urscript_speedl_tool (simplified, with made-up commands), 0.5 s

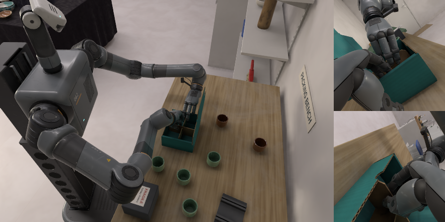R 50 884 739, 35 94 -1, 21 -7 97, 0, tips 17 41 123, 24 55 124, 6 53 124, -14 43 56. L 104 889 823, -12 92 -37, 27 39 88, 60, tips 17 -9 124, 27 -85 125, 6 -85 125, -13 -41 67. Base. Camera 941, 0 72 69, 100 0 0

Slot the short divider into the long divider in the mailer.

right: speedl(in_tool([0.002, -0.001, 0.006, 0.00, 0.03, 0.00]), a=5)
right: rq_move(255)
right: set_thumb([0.000, 0.000, 0.000])
right: set_index([0.000, 0.000, 0.000])
right: set_middle([0.000, 0.000, 0.000])
right: set_ring([0.000, 0.000, 0.000])
left: speedl(in_tool([0.000, 0.000, 0.000, 0.00, 0.00, 0.00]), a=5)
left: rq_move(96)
left: set_thumb([0.000, 0.000, 0.000])
left: set_index([0.000, 0.000, 0.000])
left: set_middle([0.000, 0.000, 0.000])
left: set_ring([0.000, 0.000, 0.000])
set_base([0.000, 0.000, 0.000])
